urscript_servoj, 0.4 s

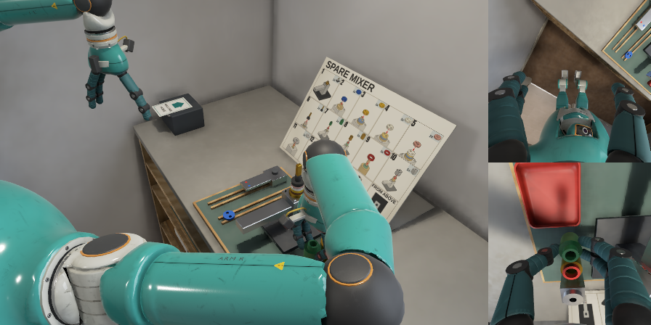R joints 99 112 -75 116 103 -79 -28, 412 -429 71, 0 0 -100, 55 83 0, 27, tips 0 -23 145, 12 21 147, -12 21 147. L joints 150 55 -84 96 -55 97 -15, 436 49 282, 0 0 -100, 0 -100 0, 126, tips 0 75 145, 12 -74 147, -12 -74 147. Torso joints 368. Base. Camera -107 -548 714, 69 37 -62, 45 -89 -3
servoj([1.7219, 1.9507, -1.3064, 2.0287, 1.8063, -1.3830, -0.4944]) # right
rq_move(201) # right
set_thumb([0.000, -0.023, 0.145]) # right
set_index([0.012, 0.021, 0.147]) # right
set_middle([-0.012, 0.021, 0.147]) # right
servoj([2.6202, 0.9546, -1.4727, 1.6781, -0.9589, 1.6866, -0.2617]) # left
rq_move(0) # left
set_thumb([0.000, 0.075, 0.145]) # left
set_index([0.012, -0.074, 0.147]) # left
set_middle([-0.012, -0.074, 0.147]) # left
set_torso([0.368])
set_base([0.000, 0.000, 0.0000])

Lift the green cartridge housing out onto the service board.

servoj([1.7178, 1.9505, -1.3086, 2.0307, 1.8028, -1.3757, -0.4934]) # right
rq_move(232) # right
set_thumb([0.000, -0.011, 0.141]) # right
set_index([0.012, 0.013, 0.144]) # right
set_middle([-0.012, 0.011, 0.144]) # right
